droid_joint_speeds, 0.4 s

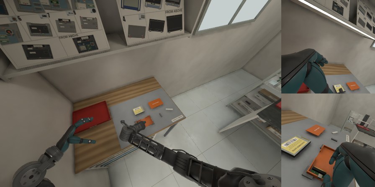R joints 12 1 -40 83 -33 -106 127, 469 -130 36, 24 -6 -97, 1 -100 7, 18, tips 17 24 106, 17 70 108, 6 43 74, -10 40 65. L joints -1 4 10 129 58 -80 21, 458 136 340, 0 -84 -54, -99 8 -13, 96, tips 15 12 123, 21 -106 124, 4 -106 125, -13 -107 122. Torso joints 476. Base. Camera 227 -31 833, 55 -25 -80, -42 -91 0

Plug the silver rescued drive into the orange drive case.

[-0.10, 0.09, -0.01, 0.26, 0.07, -0.09, 0.01, 0.81, 0.000, 0.000, 0.000, 0.000, 0.000, 0.000, 0.000, 0.000, 0.000, 0.000, 0.000, 0.002, 0.00, 0.00, 0.00, 0.00, 0.00, 0.00, 0.00, 0.00, 0.000, 0.000, 0.000, 0.000, 0.000, 0.000, 0.000, 0.000, 0.000, 0.000, 0.000, 0.000, 0.000, 0.000, 0.000, 0.000]
